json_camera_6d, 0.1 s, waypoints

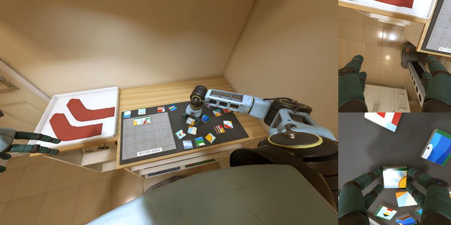R 138 45 704, 0 58 82, 91 35 -24, 45, tips 19 -30 131, 19 31 131, -19 31 131, -19 -31 131. L -421 125 340, 0 58 82, 93 -30 21, 112, tips 19 66 131, 19 -66 131, -19 -66 131, -19 66 131. Base. Camera 633, 0 -58 -82
{"right": {"position": [0.138, 0.045, 0.704], "rotation": [0.423, -0.739, 0.524, 0.906, 0.346, -0.243], "gripper": 0.045, "thumb": [0.019, -0.030, 0.131], "index": [0.019, 0.031, 0.131], "middle": [-0.019, 0.031, 0.131], "ring": [-0.019, -0.031, 0.131]}, "left": {"position": [-0.421, 0.125, 0.340], "rotation": [-0.369, -0.758, 0.538, 0.930, -0.300, 0.214], "gripper": 0.112, "thumb": [0.019, 0.066, 0.131], "index": [0.019, -0.066, 0.131], "middle": [-0.019, -0.066, 0.131], "ring": [-0.019, 0.066, 0.131]}, "base": [0.000, 0.000, 0.000]}

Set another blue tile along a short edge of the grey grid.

{"right": {"position": [0.138, 0.047, 0.706], "rotation": [0.426, -0.739, 0.522, 0.905, 0.350, -0.243], "gripper": 0.034, "thumb": [0.019, -0.024, 0.131], "index": [0.019, 0.024, 0.131], "middle": [-0.019, 0.025, 0.131], "ring": [-0.019, -0.025, 0.131]}, "left": {"position": [-0.422, 0.125, 0.340], "rotation": [-0.369, -0.759, 0.537, 0.930, -0.300, 0.214], "gripper": 0.112, "thumb": [0.019, 0.066, 0.131], "index": [0.019, -0.066, 0.131], "middle": [-0.019, -0.066, 0.131], "ring": [-0.019, 0.066, 0.131]}, "base": [0.000, 0.000, 0.000]}
